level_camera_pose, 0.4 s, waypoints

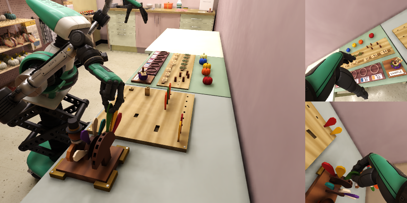R -125 328 497, -7 89 -46, 95 -8 -30, 1, tips 14 39 124, 23 54 126, 6 56 125, -10 43 56, -22 42 51. L -98 190 1247, 0 100 0, -100 0 -1, 96, tips 15 12 123, 21 -106 124, 4 -106 125, -13 -107 122, -28 -104 102. Base. Camera 502, 1 52 86, 100 -2 0
R469582374493589454595492470001t500500500i500500500m500500500r500500500l500500500 L475548562500600500400500499096t500500500i500500500m500500500r500500500l500500500 B500500500

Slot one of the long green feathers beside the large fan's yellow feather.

R469584373493589454595492470000t501515494i498492496m500494498r500499500l501500500 L475547562
